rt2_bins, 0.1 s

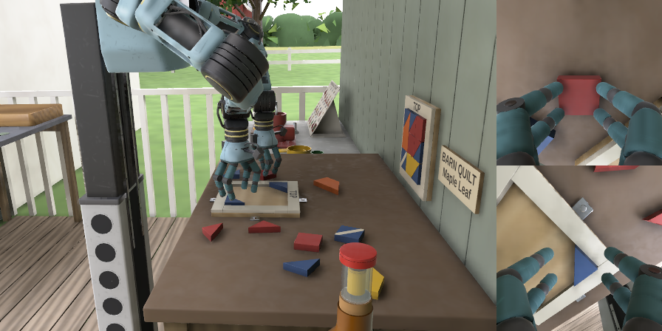R 251 -67 61, 0 0 -100, -68 -74 0, 59, tips 18 -38 131, 19 37 131, -19 37 131, -19 -37 131. L 308 215 28, 0 0 -100, 64 -76 0, 38, tips 19 27 130, 19 -27 130, -19 -27 130, -19 27 130. Base. Camera 365 -1113 446, -8 95 -29, 100 7 -3

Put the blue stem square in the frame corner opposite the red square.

0 146 118 128 128 128 135 120 128 128 128 128 128 128 128 128 128 128 128 128 128 128 128 128 128 128 210 128 126 127 128 131 127 128 130 127 128 126 127 128 128 128
